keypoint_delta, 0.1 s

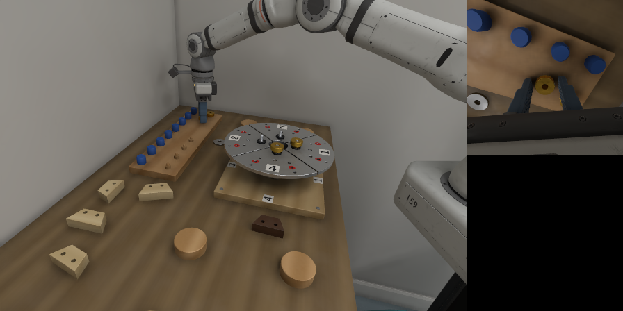R -85 354 848, 0 100 0, -19 0 98, 38. Base. Camera 388, 3 51 86, 100 -6 0

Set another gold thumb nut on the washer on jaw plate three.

R500500500493500537507500463 B500500500
